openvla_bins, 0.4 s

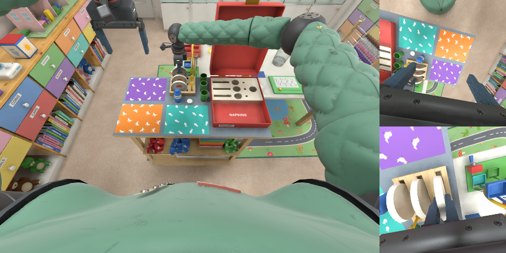R -61 -339 874, 0 49 87, 1 -87 49, 12. L -201 -250 469, 0 49 87, -100 0 0, 110. Base. Head 0 60. Camera 1451, 0 -49 -87

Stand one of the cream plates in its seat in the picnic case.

128 107 89 128 128 128 19 128 128 128 128 128 128 255 128 128 128 128 128
